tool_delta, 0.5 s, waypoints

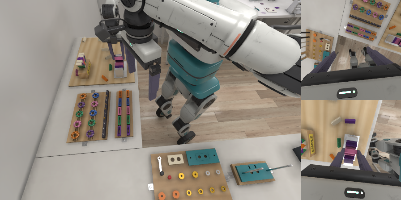R -183 579 708, 0 100 1, 99 0 11, 49. L -22 365 321, 0 100 0, -52 0 85, 128. Base. Camera 1532, 2 83 56, 100 -2 0

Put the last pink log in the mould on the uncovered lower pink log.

R498499510501499500494 L499501500 B500500500
